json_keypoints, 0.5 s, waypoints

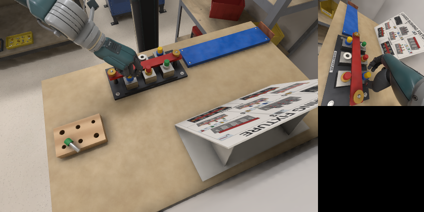R 382 -224 942, 0 3 -100, 50 87 2, 32, tips 15 23 124, 24 71 126, 6 70 125, -10 40 66, -22 39 59. Base. Camera 757 -259 1386, -43 17 -89, 37 93 0
{"arm": {"points": [382.5, -227.3, 1061.9, 368.9, -246.4, 941.4, 395.0, -201.3, 942.5], "thumb": [14.6, 23.3, 124.2], "index": [23.7, 70.6, 125.7], "middle": [6.3, 70.2, 125.2], "ring": [-10.2, 39.9, 65.8], "little": [-21.6, 39.4, 58.9]}, "base": [0.0, 0.0, 0.000]}

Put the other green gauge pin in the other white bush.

{"arm": {"points": [420.8, -295.8, 1105.2, 390.3, -295.3, 986.3, 430.9, -262.9, 987.3], "thumb": [14.7, 23.3, 124.2], "index": [23.7, 71.0, 125.9], "middle": [6.3, 70.3, 125.1], "ring": [-10.2, 39.9, 66.1], "little": [-20.9, 38.9, 59.4]}, "base": [0.1, 0.0, 0.000]}
